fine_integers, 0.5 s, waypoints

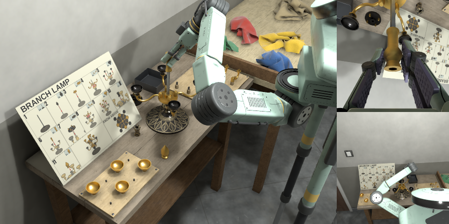R 657 -89 283, 57 4 -82, -7 100 1, 29. Base. Camera 405 1016 981, 17 -75 -64, -97 -24 2
65683,-8934,28251,-793,25312,371,2864,0,0,0

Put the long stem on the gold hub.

65654,-8964,21922,-827,25294,246,1594,17,-47,0
